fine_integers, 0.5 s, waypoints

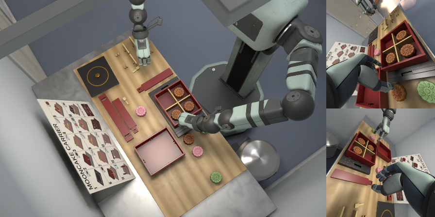R 443 -220 175, 0 0 -100, 61 79 0, 18, tips 13 24 104, 18 55 105, 4 55 105, -10 56 102. L 509 92 118, 1 1 -100, -32 95 0, 38, tips 12 -5 105, 13 -74 105, 5 -36 62, -8 -34 55. Base. Camera 806 310 1351, -21 -26 -94, -72 69 -3
44311,-22044,17521,-10213,-29706,52,1840,1257,2404,10447,1754,5516,10492,383,5492,10474,-1042,5604,10230,50907,9195,11831,-5010,30925,91,3787,1246,-471,10454,1268,-7409,10550,503,-3627,6204,-847,-3354,5527,0,0,0

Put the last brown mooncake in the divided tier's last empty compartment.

44318,-22024,17522,-10212,-29705,48,1842,1282,2449,10466,1823,5546,10508,384,5487,10477,-1045,5621,10234,53233,12970,8226,-11407,29192,54,3780,1246,-533,10457,1281,-7464,10551,505,-3636,6130,-849,-3352,5473,10,-11,-3
